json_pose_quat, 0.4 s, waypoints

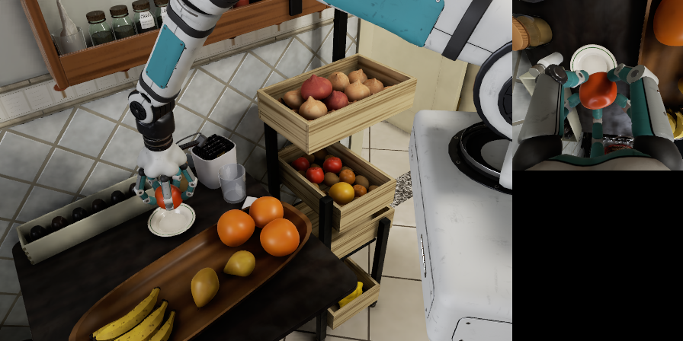R 659 -224 861, 9 -4 -99, 17 98 -2, 56, tips 0 -36 146, 36 -12 147, 22 29 146, -21 29 146, -34 -12 146. Camera 252 453 1503, 21 -76 -62, -97 -21 -7
{"arm": {"position": [0.659, -0.224, 0.861], "rotation": [0.049, 0.087, 0.995, -0.015], "gripper": 0.056, "thumb": [0.000, -0.036, 0.146], "index": [0.036, -0.012, 0.147], "middle": [0.022, 0.029, 0.146], "ring": [-0.021, 0.029, 0.146], "little": [-0.034, -0.012, 0.146]}}

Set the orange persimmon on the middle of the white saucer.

{"arm": {"position": [0.669, -0.232, 0.828], "gripper": 0.041, "thumb": [0.000, -0.027, 0.144], "index": [0.022, -0.008, 0.142], "middle": [0.015, 0.019, 0.141], "ring": [-0.015, 0.020, 0.143], "little": [-0.023, -0.008, 0.143]}}
